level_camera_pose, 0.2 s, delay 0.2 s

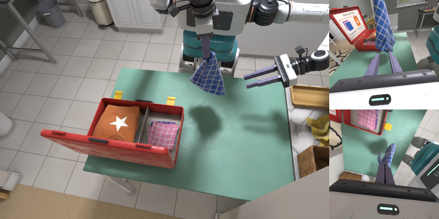R 99 549 547, 14 99 -2, 5 1 100, 2. L 288 728 546, -93 38 -2, -2 0 100, 34. Base. Camera 932, -8 86 50, 100 9 0
R525637387514599498505501600002 L572682387407538498498500600034 B500500500

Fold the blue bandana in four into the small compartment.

R525637387513599494532502595004
